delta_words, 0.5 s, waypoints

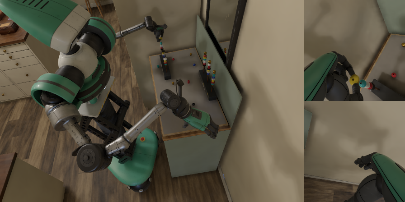R 91 707 391, 0 100 0, 97 0 -23, 96, tips 15 -12 123, 21 106 124, 4 106 125, -13 107 122, -28 104 102. L -58 848 1230, 1 100 0, -40 0 -92, 10, tips 17 -28 106, 18 -62 108, 7 -44 69, -10 -41 61, -21 -40 56. Base. Camera 1865, -11 78 61, 99 14 0

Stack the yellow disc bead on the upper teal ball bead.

R right 0 L down 25 close 1t500499500i500502499m500500501r501500501l501500501 B500500500
